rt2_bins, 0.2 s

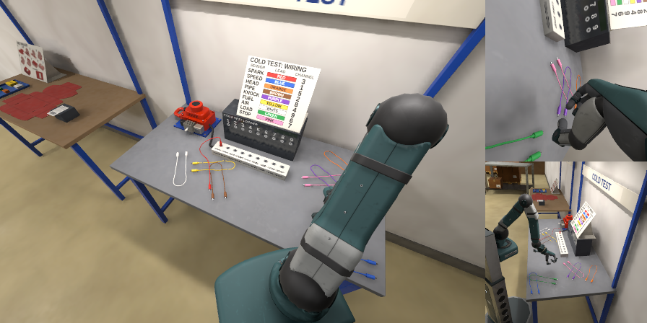R 303 -328 115, -19 -47 -86, 96 -27 -6, 13, tips 17 27 106, 17 67 108, 6 43 74. Base. Head -15 49. Camera 15 153 856, 64 -17 -75, -26 -97 0

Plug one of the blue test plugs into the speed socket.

0 87 113 127 138 126 93 220 128 128 128 128 128 128 128 128 128 128 128 128 128 128
